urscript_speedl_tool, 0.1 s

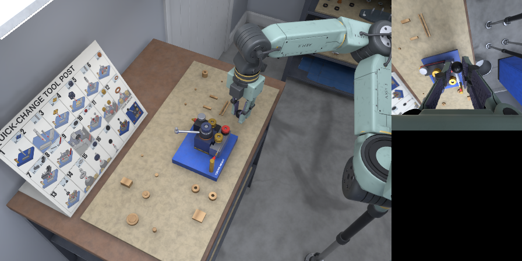R 137 743 619, 1 100 0, 75 -1 -66, 22. Base. Camera 906, 1 80 60, 100 -1 0

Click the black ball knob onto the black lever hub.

speedl(in_tool([-0.177, -0.131, -0.029, 0.00, 0.00, 0.00]), a=5)
rq_move(223)
set_base([0.000, 0.000, 0.00])
